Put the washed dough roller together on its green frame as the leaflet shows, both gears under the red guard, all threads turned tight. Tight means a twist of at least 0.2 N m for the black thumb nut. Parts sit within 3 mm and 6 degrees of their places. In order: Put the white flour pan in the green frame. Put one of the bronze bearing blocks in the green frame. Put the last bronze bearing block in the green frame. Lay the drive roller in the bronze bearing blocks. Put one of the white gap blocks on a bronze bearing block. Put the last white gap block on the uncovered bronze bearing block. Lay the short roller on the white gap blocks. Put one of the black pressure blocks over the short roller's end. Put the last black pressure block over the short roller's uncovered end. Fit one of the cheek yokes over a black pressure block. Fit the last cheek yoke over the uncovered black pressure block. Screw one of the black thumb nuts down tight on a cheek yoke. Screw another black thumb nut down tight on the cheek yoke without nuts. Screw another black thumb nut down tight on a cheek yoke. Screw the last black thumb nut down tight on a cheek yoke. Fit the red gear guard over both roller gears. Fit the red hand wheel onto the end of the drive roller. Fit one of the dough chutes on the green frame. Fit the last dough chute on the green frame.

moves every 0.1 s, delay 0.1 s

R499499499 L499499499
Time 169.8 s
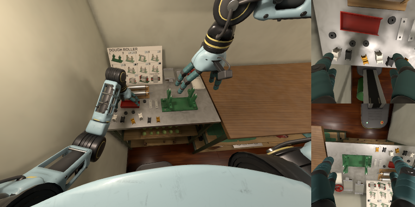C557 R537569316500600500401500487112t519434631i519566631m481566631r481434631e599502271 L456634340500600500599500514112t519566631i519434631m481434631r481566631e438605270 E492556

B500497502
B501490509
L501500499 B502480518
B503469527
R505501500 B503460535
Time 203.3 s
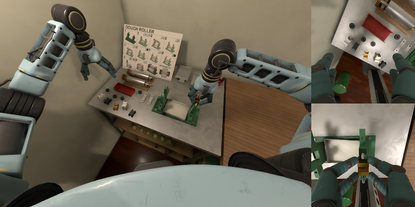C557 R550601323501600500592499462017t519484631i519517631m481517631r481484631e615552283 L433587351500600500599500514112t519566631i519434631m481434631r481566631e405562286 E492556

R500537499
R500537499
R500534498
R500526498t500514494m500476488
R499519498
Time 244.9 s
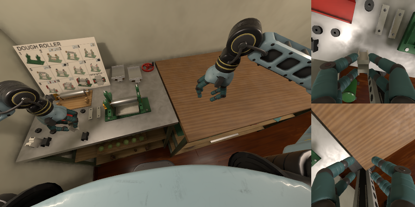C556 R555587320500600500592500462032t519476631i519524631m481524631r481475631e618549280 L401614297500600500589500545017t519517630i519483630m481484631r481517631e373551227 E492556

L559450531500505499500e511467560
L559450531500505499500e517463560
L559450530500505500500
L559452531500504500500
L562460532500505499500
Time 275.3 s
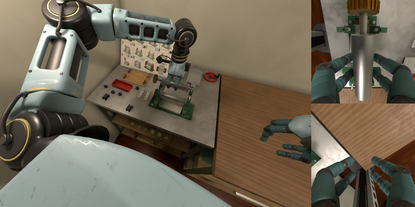C556 R596587270500600500552500414032t519476631i519524631m481524631r481475631e622549200 L522593342500600501537499593032t519524630i519476631m481476631r481524630e447528329 E529556

L501518497
hold
hold
L499498498
hold
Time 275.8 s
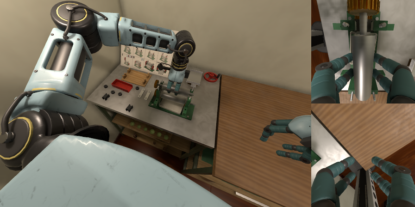C557 R596587270500600500552500414032t519476631i519524631m481524631r481475631e622549200 L524601340500600500537500593032t519524630i519476631m481476631r481524630e449531330 E529556

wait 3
L498498499
L498498500
hold
hold
L499498499
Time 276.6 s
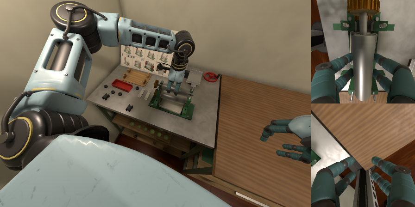C557 R596587270500600500552500414032t519476631i519524631m481524631r481475631e622549200 L523601340500600500537499593032t519524630i519476631m481476631r481524630e448531330 E529556

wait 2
L499503499499501500500
L499509499
L499515499t500469486r500454472
L499516499
L499511499
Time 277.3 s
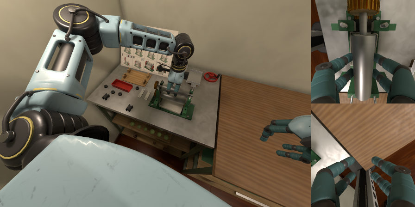C557 R596587270500600500552500414032t519476631i519524631m481524631r481475631e622549200 L524604340500600500538500593032t519524630i519476631m481476631r481524630e449533330 E529556

L499505499
hold
hold
hold
hold
L499499499
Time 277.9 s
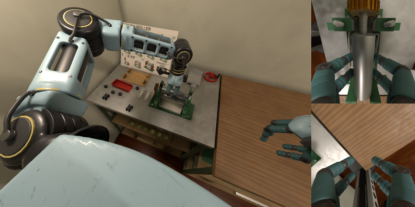C557 R596587270500600500552500414032t519476631i519524631m481524631r481475631e622549200 L524608340500600499538500593032t519524630i519476631m481476631r481524630e449534331 E529556

L499500499
L499501499
L499501499
L499501499
L499501499
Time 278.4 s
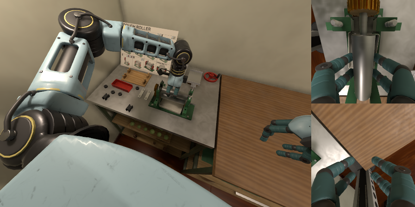C557 R596587270500600500552500414032t519476631i519524631m481524631r481475631e622549200 L524609340500600499538500593032t519524630i519476631m481476631r481524630e450535331 E529556

hold
L499497499
hold
hold
hold
